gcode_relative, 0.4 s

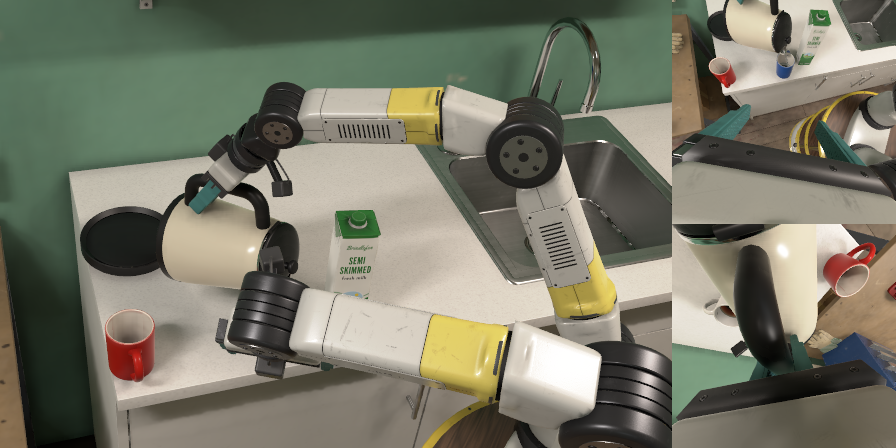R 763 -101 1158, 51 -2 -86, 5 100 1, 23. L 466 200 1248, 17 -53 -83, -95 -31 0, 110. Camera 151 921 2140, 26 -72 -65, -90 -43 11

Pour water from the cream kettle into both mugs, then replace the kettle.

T1 G91 G1 X16.5 Y5.6 Z-20.5 A1.5 B9.6 C-3.2 S0.2
T2 G91 G1 X0.4 Y-0.2 Z-0.2
